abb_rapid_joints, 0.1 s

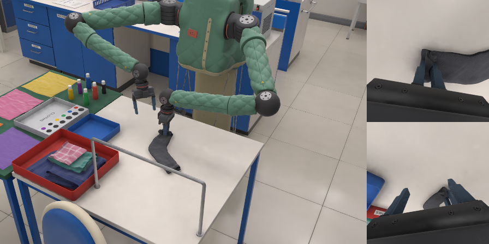R joints 87 49 -112 133 61 -60 36, 552 -105 96, 17 24 -96, -82 57 0, 91. L joints 72 36 -99 120 63 -81 7, 582 45 24, 5 1 -100, 99 16 6, 14. Torso joints 729. Base. Camera 2056 918 1242, -74 -39 -56, -49 87 4
T_ROB_R: MoveAbsJ [86.9,49.2,-111.5,133.4,60.8,-60.1,36.4], vmax, fine, tool0;
T_ROB_R: g_MoveTo 90.8;
T_ROB_L: MoveAbsJ [71.7,36.3,-99.0,120.3,63.3,-81.1,7.0], vmax, fine, tool0;
T_ROB_L: g_MoveTo 13.9;
Set_torso [729.5];
Set_base [0.0,0.0,0.0];

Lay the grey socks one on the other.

T_ROB_L: MoveAbsJ [71.6,36.3,-99.0,120.6,63.2,-81.2,7.2], vmax, fine, tool0;
T_ROB_L: g_MoveTo 13.5;
